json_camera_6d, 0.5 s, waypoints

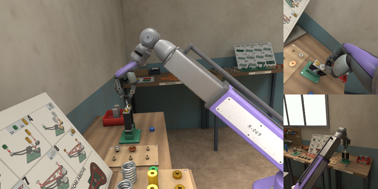R -61 2 701, 9 96 26, -99 7 8, 15, tips 14 32 122, 24 63 123, 6 62 122, -8 29 64, -17 31 57. Base. Camera 1181, -9 -96 -26
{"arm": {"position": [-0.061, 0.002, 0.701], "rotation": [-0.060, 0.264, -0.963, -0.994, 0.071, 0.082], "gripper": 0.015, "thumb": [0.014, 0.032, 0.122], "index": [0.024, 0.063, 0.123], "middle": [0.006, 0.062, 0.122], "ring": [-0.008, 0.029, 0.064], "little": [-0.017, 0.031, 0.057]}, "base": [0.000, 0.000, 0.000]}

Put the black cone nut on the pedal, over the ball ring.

{"arm": {"position": [-0.060, 0.006, 0.703], "rotation": [-0.061, 0.266, -0.962, -0.994, 0.072, 0.083], "gripper": 0.000, "thumb": [0.016, 0.040, 0.120], "index": [0.023, 0.058, 0.122], "middle": [0.006, 0.060, 0.122], "ring": [-0.009, 0.029, 0.063], "little": [-0.017, 0.031, 0.057]}, "base": [0.000, 0.000, 0.000]}
